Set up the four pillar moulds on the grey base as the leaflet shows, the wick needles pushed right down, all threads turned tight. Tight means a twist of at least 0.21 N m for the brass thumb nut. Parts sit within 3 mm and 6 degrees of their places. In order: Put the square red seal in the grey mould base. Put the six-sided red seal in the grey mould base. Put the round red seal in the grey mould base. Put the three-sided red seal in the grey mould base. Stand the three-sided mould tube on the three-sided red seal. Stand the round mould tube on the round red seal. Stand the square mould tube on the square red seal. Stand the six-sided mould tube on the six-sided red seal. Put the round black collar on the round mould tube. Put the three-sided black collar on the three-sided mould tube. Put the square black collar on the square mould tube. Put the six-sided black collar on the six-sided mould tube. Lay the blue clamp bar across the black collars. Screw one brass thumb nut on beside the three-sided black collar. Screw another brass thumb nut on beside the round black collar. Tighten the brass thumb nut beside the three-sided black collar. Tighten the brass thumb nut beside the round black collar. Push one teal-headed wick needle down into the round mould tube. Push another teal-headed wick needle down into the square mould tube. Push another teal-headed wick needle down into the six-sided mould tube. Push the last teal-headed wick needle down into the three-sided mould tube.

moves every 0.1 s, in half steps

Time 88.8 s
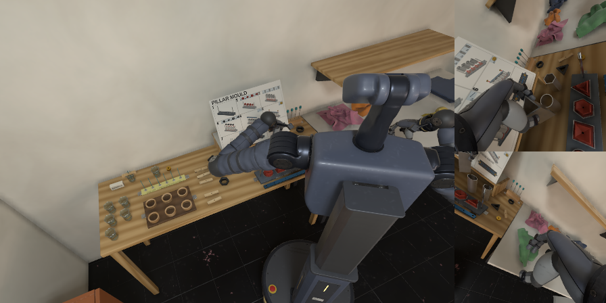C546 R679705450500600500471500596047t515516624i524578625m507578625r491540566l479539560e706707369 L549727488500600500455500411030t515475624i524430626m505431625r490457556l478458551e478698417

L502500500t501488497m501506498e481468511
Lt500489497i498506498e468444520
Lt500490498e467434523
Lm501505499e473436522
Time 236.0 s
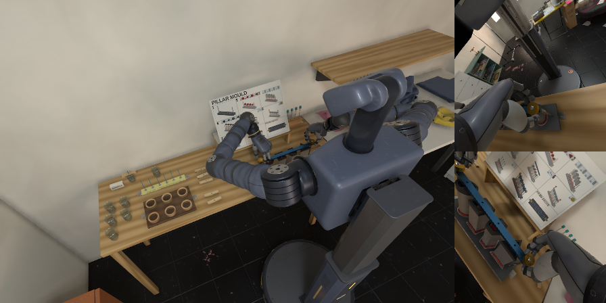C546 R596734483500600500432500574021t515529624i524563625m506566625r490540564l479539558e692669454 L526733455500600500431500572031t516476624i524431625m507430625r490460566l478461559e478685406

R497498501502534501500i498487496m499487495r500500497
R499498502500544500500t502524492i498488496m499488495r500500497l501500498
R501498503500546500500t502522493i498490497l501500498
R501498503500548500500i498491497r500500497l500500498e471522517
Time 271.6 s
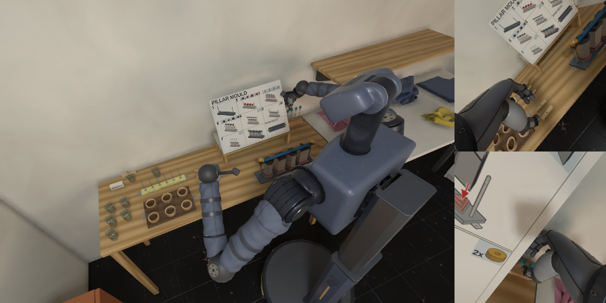C546 R576730555500600500475500597024t515527624i523566626m506566625r490540566l478539560e647669483 L473718410500600500508500400031t516476624i524430625m507430625r490460566l478461559e482709318

R502526501
R502530501
R500524500
R501514498
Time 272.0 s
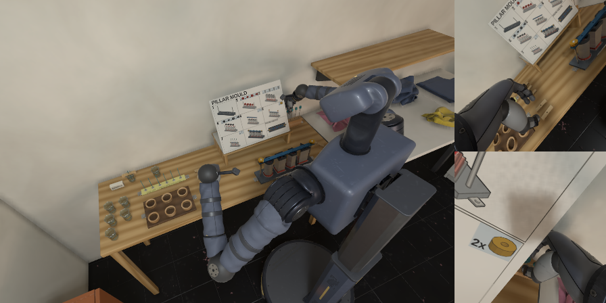C546 R577736555500600500475500597024t515527624i523566626m506566625r490540566l478539560e646671483 L473718410500600500508500400031t516476624i524430625m507430625r490460566l478461559e482709318

R500506500
hold
hold
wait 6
Rt500505500i500494500m500495500
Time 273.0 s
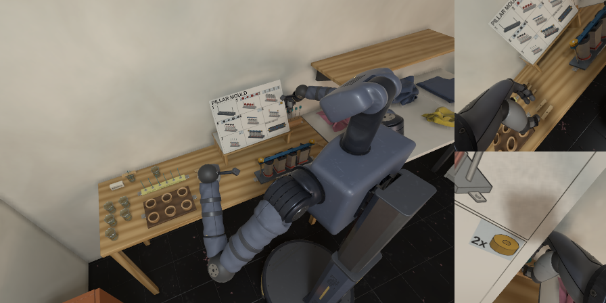C546 R577736556500600500475500597024t515527624i523566626m506566625r490540566l478539560e645671483 L473718410500600500508500400031t516476624i524430625m507430625r490460566l478461559e482709318

R501500498
Rt500505500i500493500m500494500
Rt500504500i500493499m500494499
Rt500504500i500494500m500494500
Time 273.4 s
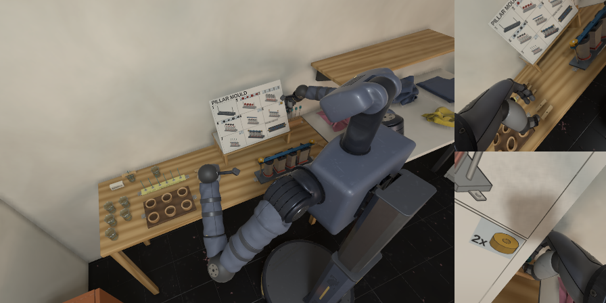C546 R577736555500600500475500597010t515533624i524557626m506558625r490540566l478539560e646671483 L473718410500600500508500400031t516476624i524430625m507430625r490460566l478461559e482709318

Rt500504500i500494500m500495500
Rt500501500i500499500m499500500
Rt501505498i499498498m500499498r500500499l500500499
R500500500t501509497i499498498m500497498r500500497l501500497
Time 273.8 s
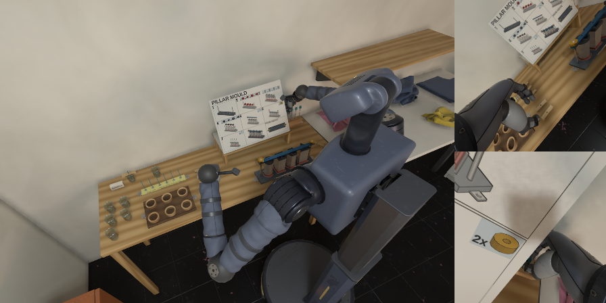C546 R577736555500600500475500597007t515534624i524556625m506557625r490540566l478539559e646671483 L473718410500600500508500400031t516476624i524430625m507430625r490460566l478461559e482709318

Rt501507498m500497499
Rt501505499i500497499r500500497
R500494500r500500497l500500498
R500466500l500500498
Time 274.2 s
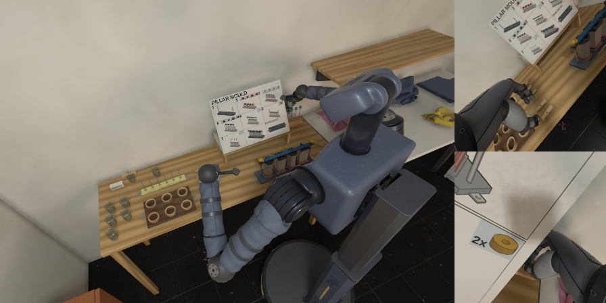C546 R577735555500600500475500597007t515535624i524556625m506557625r490540562l479539556e646671483 L473718410500600500508500400031t516476624i524430625m507430625r490460566l478461559e482709318

R500434500t500505499r500501498l500501498
R500412500
R501402498
R501400498m500496498r499501498l500501499e508460506
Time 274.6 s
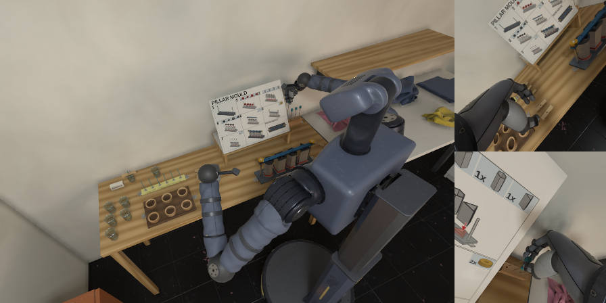C546 R577716555500600500475500597007t515535624i524555625m506557625r490541560l479540554e648665484 L473718410500600500508500400031t516476624i524430625m507430625r490460566l478461559e482709318

R498398499e505454507
R498390493t500506498
R497382482500498500500r500501499l500500499
R496388455500494500500i499497499
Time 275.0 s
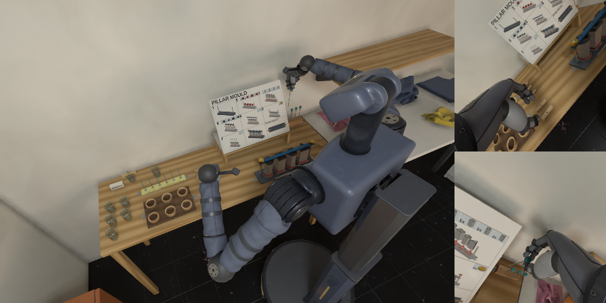C546 R576692552500600501474499597006t515535624i524555625m506557625r490542559l478541553e650656485 L473718410500600500508500400031t516476624i524430625m507430625r490460566l478461559e482709318

R494402425498490499500
R492430397498488499500t500507498r500500499
R488460379500486500500l501500499
R488482370500484500500r500501499e538490485
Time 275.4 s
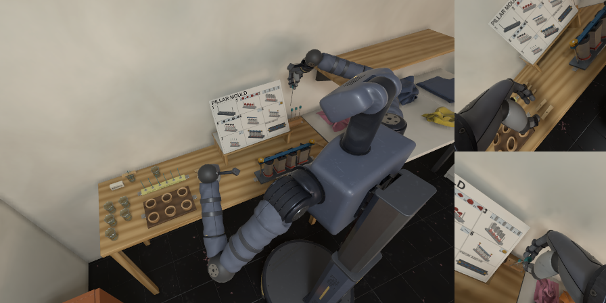C546 R574678530500600501465499594006t515535624i524555625m506557625r490542558l478541552e657651482 L473718410500600500508500400031t516476624i524430625m507430625r490460566l478461559e482709318

R487494368498482499500r500501499l500501499e531490487
R483498367497482500500
R480502367497482500500
R475506367497482500500
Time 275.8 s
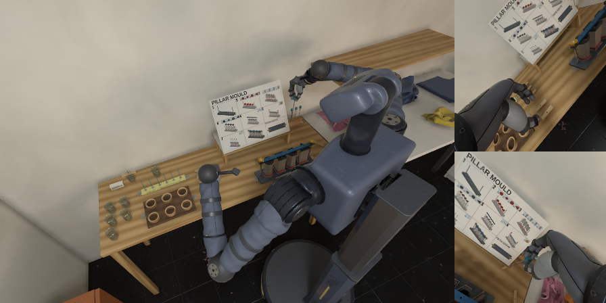C546 R571678501500600501453499588006t515535624i524555625m506557625r490543557l478542552e661650480 L473718410500600500508500400031t516476624i524430625m507430625r490460566l478461559e482709318

R466512368497480500500
R453520375498476499500
R441532383498474499500e427506525
R427544400497472500500e413510524
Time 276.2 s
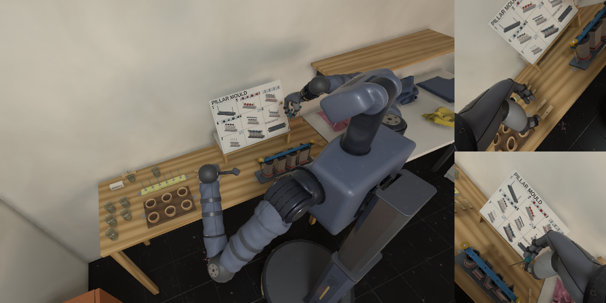C546 R560683475500600501438499579006t515535624i524555625m506557625r490543557l478542552e651651484 L474718410500600500508500400031t516476624i524430625m507430625r490460566l478461559e482709318

R415554417497472500500
R407562431497472500500
R409564443500472500500
R432558462500478500500
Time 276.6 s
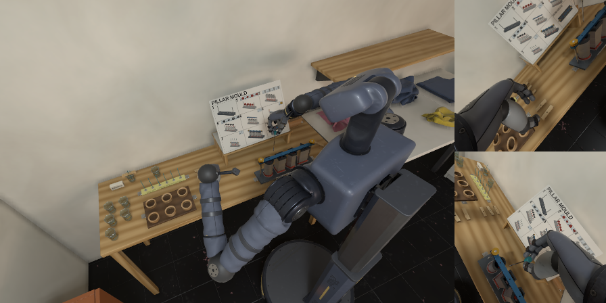C546 R541696461501600501423500564006t515535624i524555625m506557625r490543557l478542552e630658488 L473718410500600500508500400031t516476624i524430625m507430625r490460566l478461559e482709318

R459550477499488502500
R484530492
R497512497
R500502500500498500500
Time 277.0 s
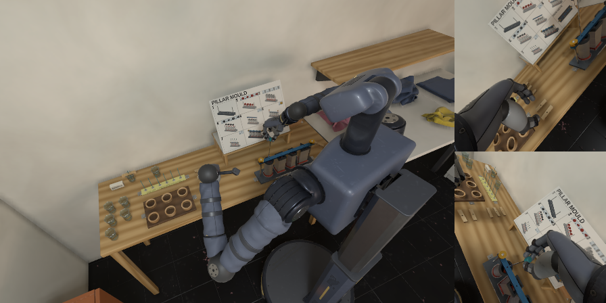C546 R537701459500600500421500562006t515535624i524555625m506557625r490543557l478542552e625663487 L474718410500600500508500400031t516476624i524430625m507430625r490460566l478461559e482709318

R500500500500498500500
hold
hold
hold
R503504497
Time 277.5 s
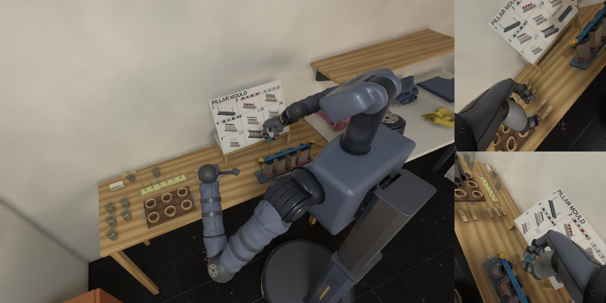C546 R537701459500600500421500561006t515535624i524555625m506557625r490543557l478542552e625663487 L473718410500600500508500400031t516476624i524430625m507430625r490460566l478461559e482709318

R502508494
R501510496
R500508497
R500506500
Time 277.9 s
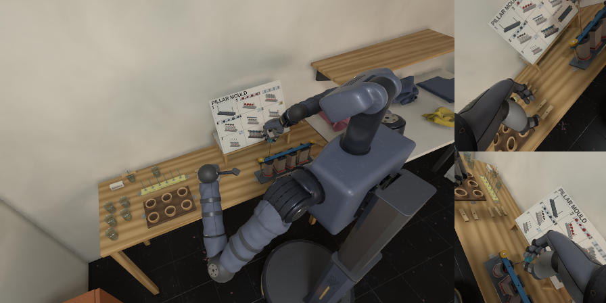C546 R537703458500600500421500561006t515535624i524555625m506557625r490543557l478542552e625664487 L473718410500600500508500400031t516476624i524430625m507430625r490460566l478461559e482709318

hold
hold
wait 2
R500500500500502500500t501514495i499494498m499493496
R500502500t502522491i498490496m499488494
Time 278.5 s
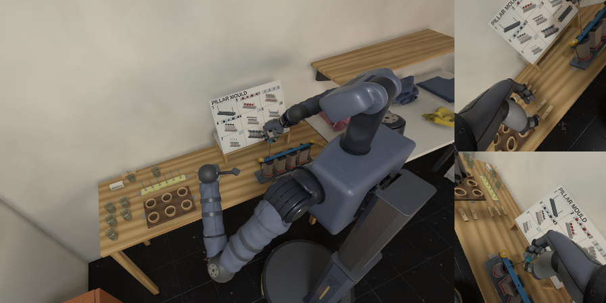C546 R537704459500600500421500562005t515536624i524555625m506557625r490543557l478542552e625664487 L473718410500600500508500400031t516476624i524430625m507430625r490460566l478461559e482709318

R501506498t503525489i497488495m499487493
R503512497500498500500r500500499
R503516497e507504501
R503518500l500500499e501500498
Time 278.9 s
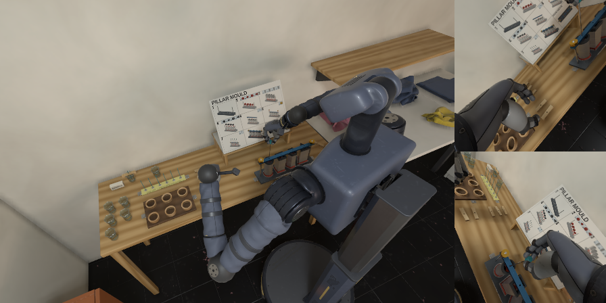C546 R538705458500600500421499561004t515537623i523554625m505556624r490543556l478542552e626665487 L473718410500600500508500400031t516476624i524430625m507430625r490460566l478461559e482709318

hold
R502510501
hold
hold
R500524500
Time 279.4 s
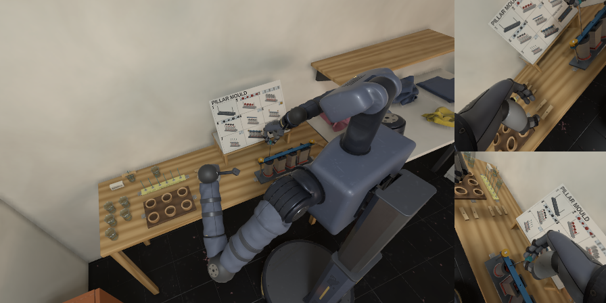C546 R538706458500600500421499561004t515537623i523554625m505556624r490543556l478542551e626665487 L473718410500600500508500400031t516476624i524430625m507430625r490460566l478461559e482709318

R500542500
R502552501
R500556503
R500558503
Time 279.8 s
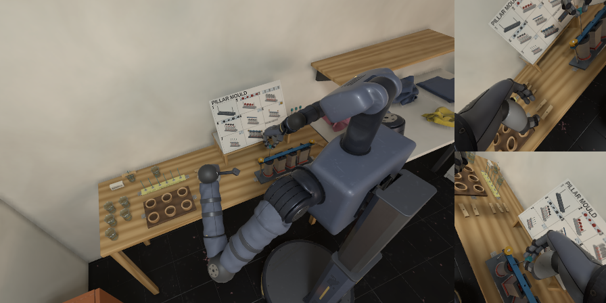C546 R537715458500600500421499561003t515537623i523554625m505556624r490543556l478542551e627670486 L473718410500600500508500400031t516476624i524430625m507430625r490460566l478461559e482709318

R499558502t502523490
R500558500
R502558501
R502554501e504520493
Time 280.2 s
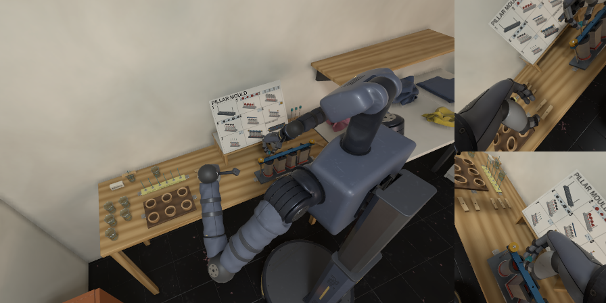C546 R537725458500600500421499561003t515537623i523554625m505556624r490543556l478542551e628675484 L473718410500600500508500400031t516476624i524430625m507430625r490460566l478461559e482709318

R502548501e499514494
R500532500e501512496
hold
R502508501
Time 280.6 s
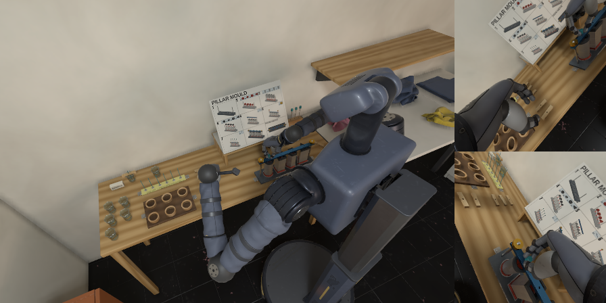C546 R537731459500600500421500561003t515537623i523554625m505556624r490543556l478542551e628677483 L473718410500600500508500400031t516476624i524430625m507430625r490460566l478461559e482709318

hold
Rt501517494i498491497m500490496
R500506500500502500500t500506498i499497499m500496498
Rt500499500i500501500m500501500
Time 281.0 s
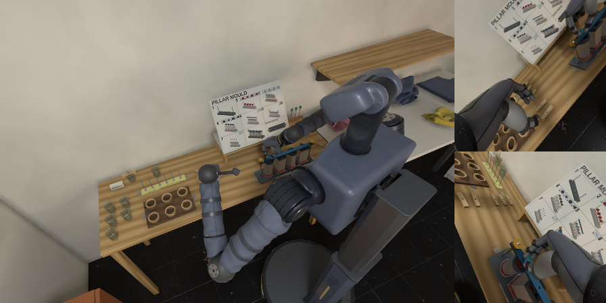C546 R537731459500600501421499561004t514536624i523554625m505557625r490543556l478542551e628677483 L473718410500600500508500400031t516476624i524430625m507430625r490460566l478461559e482709318

Rt500498500i500502500m500502500
R502504501t500497500i500504500m500503500
R502494501m500503500
R500480500
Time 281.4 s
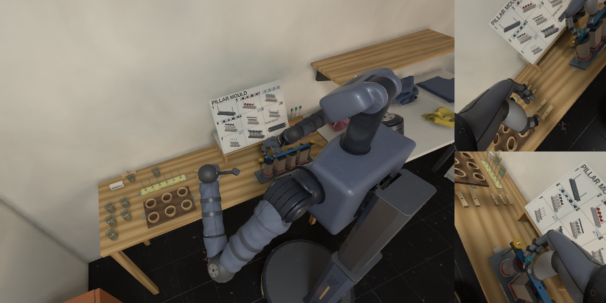C546 R537731459500600500421500562011t514533624i523558625m505560625r490543556l478542551e628677483 L473718410500600500508500400031t516476624i524430625m507430625r490460566l478461559e482709318

R498470499m500501500
R498470499
R500482500i500502500r500500503l501498504
R500494500i500503500m501501500r500499504l500499503
